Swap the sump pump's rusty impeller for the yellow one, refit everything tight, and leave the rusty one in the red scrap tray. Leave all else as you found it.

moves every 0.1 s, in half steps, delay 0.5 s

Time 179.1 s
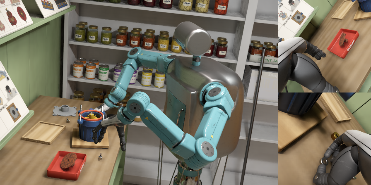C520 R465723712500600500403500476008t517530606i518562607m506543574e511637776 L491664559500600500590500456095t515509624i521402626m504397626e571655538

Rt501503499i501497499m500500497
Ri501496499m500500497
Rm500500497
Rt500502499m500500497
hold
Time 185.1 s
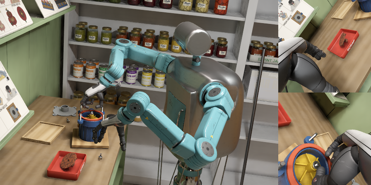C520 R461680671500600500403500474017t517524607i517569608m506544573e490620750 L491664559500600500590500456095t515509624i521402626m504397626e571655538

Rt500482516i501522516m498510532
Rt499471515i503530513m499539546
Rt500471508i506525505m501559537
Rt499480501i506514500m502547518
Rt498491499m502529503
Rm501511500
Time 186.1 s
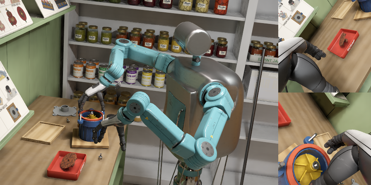C520 R460679671500600500403500474096t516489623i523605624m506600625e490620750 L491664559500600500590500456095t515509624i521402626m504397626e571655538

R493470513500496500500t500506501i500494501m500497500
R485446528500490500500t500512501i500488501m500492500e521474537
R472454555500488500500t500515501i500485501m500487500
R457478578500486500500t500513500i500487500m500487500
R450502591499486498500t500512500i500488500m500488500
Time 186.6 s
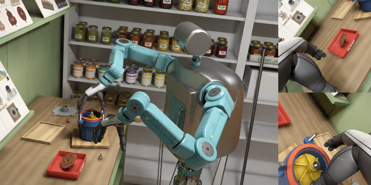C520 R460679671500600500403500474096t515488623i524606624m506606625e490620750 L491664559500600500590500456095t515509624i521402626m504397626e571655538

R451520590500486500500t500513500i500488500m500488500
R457544583500486500500t500507500i500490500m500488500
R463564573500486500500t500505500i500495500m500489500
R468582557500486500500t500503500i500497500m500495500e521524523
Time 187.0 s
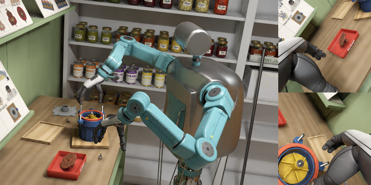C520 R456671679500600500405500468078t515501624i524592625m506596625e494617757 L491664559500600501590500456095t515509624i521402626m504397626e571655537

R476592541501486502500t500503500m500497500e510522511
R485600528501486502500t500501500e501526502
R491602518500488500500t500504500i500497500m500497500e492524493
R496586509500490500500t500501500i500499500m500499500
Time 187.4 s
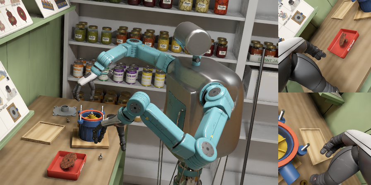C520 R446679700500600500410500456050t515514624i523578625m506580625e506624772 L491664559500600501590500456095t515509624i521402626m504397626e571655537

R497564504500492500500t500501500i500501500
R501534502i500501500m500501500
R500512500
R500500500
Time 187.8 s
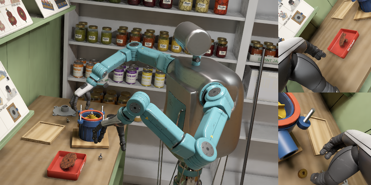C520 R442697706500600500414500448046t515516624i523576625m506577625e507628774 L491664559500600500590500456095t515509624i521402626m504397626e571655537

hold
hold
hold
hold
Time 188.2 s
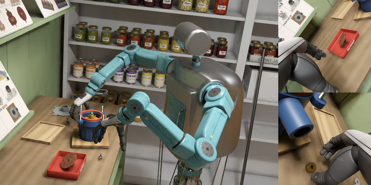C520 R442709707501600500417500445044t515517624i523576625m506576625e504631771 L491664559500600500590500456095t515509624i521402626m504397626e571655537

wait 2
R499522498500498500500t500505500i500495500m500495500
R499544498
R501550497t500505500i500495500m500495500
R500540500t500504500i500495500m500495500
R500522500t500504500i500495500m500495500
Rt500504500i500495500m500495500
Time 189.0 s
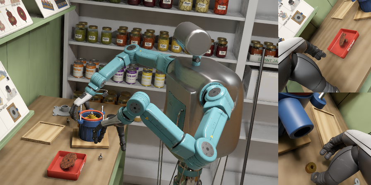C520 R442710707500600500417500444042t515518624i523575625m506576625e504632771 L491664559500600500590500456095t515509624i521402626m504397626e571655537

Rt500504500i500495500m500495500
Rt500505500i500495500m500495500
Rt500505500i500495500m500495500
Rt500502500i500499500m500495500
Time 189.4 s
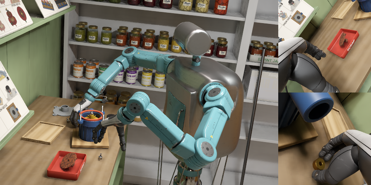C520 R442718707500600500417500444030t515524625i523568625m506569625e502635769 L491664559500600500590500456095t515509624i521402626m504397626e571655537

Rt500500499m500498500
Rt500506498i500496499m500499499
Rt501511497i499494498m500497498
hold
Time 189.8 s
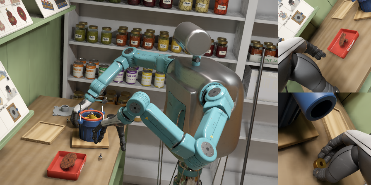C520 R442718706500600500417500444020t515528625i524564626m506563625e502635769 L491664559500600500590500456095t515509624i521402626m504397626e571655537

hold
R500494500t501510498
R500486500500498500500i499494499
R500470500500482500500m500496499
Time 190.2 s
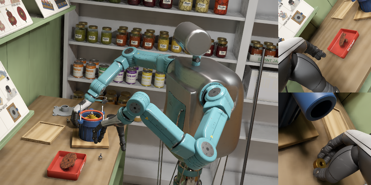C520 R442718706500600500417500444019t515528624i524563626m506562625e502635769 L491664559500600500590500456095t515509624i521402626m504397626e571655537

R500458500500466500500i499493498m500496498
R500454500500456500500t501511497
R501454497500450500500
R501452497500444500500t501513497i499493498m500495499
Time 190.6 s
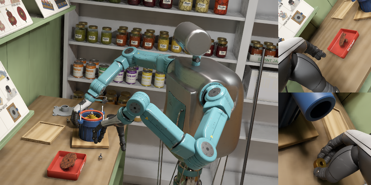C520 R442717706500600500418500443018t515529624i524563626m506562625e503635769 L491664559500600500590500456095t515509624i521402626m504397626e571655537

R502448495500438500500m500495498
R504446491498432501500e486496485
R507446487498432501500e479490477
R506444486500432500500
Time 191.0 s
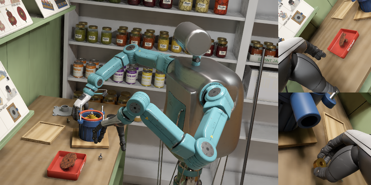C520 R442708706500600500438501422018t515529624i524563626m506561625e503631770 L491664559500600500590500456095t515509624i521402626m504397626e571655537

R508446485502432499500
R509450482502432499500
R510452479500434500500
R512454476500434500500
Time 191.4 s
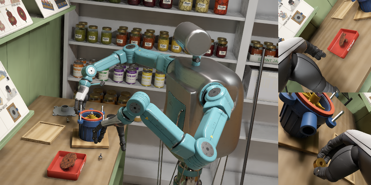C520 R443697705499600500480500402018t515530624i524563626m507561625e501630768 L491664559500600500590500456095t515509624i521402626m504397626e571655537

R515456472502434499500e466480437
R519460466502434499500
R519464463502434499500
R520470461502434499500
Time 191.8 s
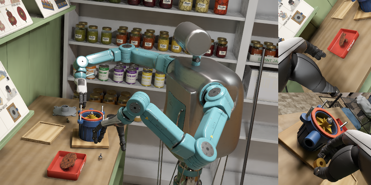C520 R444686701500600499529500404018t515530624i524563626m507561625e494628759 L491664559500600500590500456095t515509624i521402626m504397626e571655537

R523474457501434502500
R524480454501434502500t502513496i499492497e482486429
R526486453502434499500e487486426
R525490452502434499500e488492423
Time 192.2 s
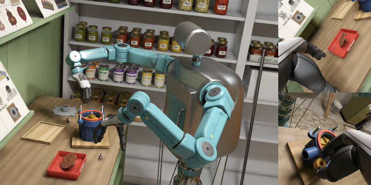C520 R448677694500600499570499429018t515530624i524563626m507561625e487625746 L491664559500600500590500456095t515509624i521402626m504397626e571655538

R525494452500434500500e493494429
R527498451500434500500e496494430
R527500452500434500500e502482434
R522510460501442502500e502488443 L500500500
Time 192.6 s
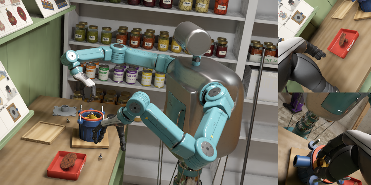C520 R453673685500600500596500471017t515530624i524562625m507561625e483622731 L491664559500600500590500456095t515509624i521402626m504397626e571655538

R515518472501454502500e502500459
R508522485502470499500e503508474
Re503500487
hold
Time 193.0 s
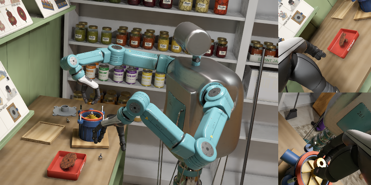C520 R458672674500600500598500520017t515530624i525562625m507561625e482620716 L491664559500600500590500456095t515509624i521402626m504397626e571655537

hold
hold
R500502500
R501506502498500501500
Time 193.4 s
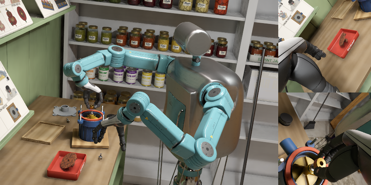C520 R460675670500600501591500542017t515530624i525562625m507561625e482621710 L491664559500600500590500456095t515509624i521402626m504397626e570655537

R501510502
R501514502t503513496i498492498
R500518500
R500516500
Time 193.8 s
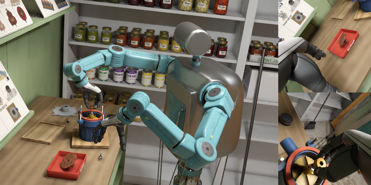C520 R460675670500600500591500542017t515530624i525562625m507561625e483620710 L491664559500600500590500456095t515509624i521402626m504397626e571655538

R500508500
hold
hold
R498502501500546500500t502515496i498490497m499494498
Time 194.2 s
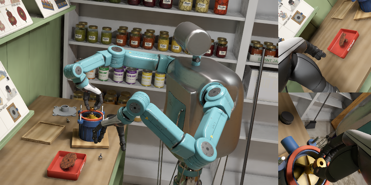C520 R460678671500600500591501542017t517530624i524563626m507561625e482622710 L491664559500600500590500456095t515509624i521402626m504397626e571655538

R498502501500592500500t502523492i497486495m499490496
R498500501500612500500t502524491i497485494m499489495e498504580
R499500503499616498500t503525491i497484494
R499500503499616498500e513492610
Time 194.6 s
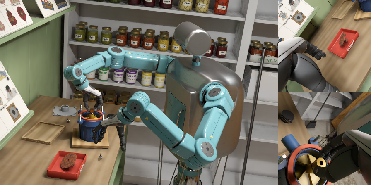C520 R461679670500600500591500542017t517530624i524563626m507562625e482622710 L491664559500600500590500456095t515509624i521402626m504397626e571655537

R499498503499616498500i498485495
R501498502498616501500
R501500502498614501500e538478602
R501500502497606499500
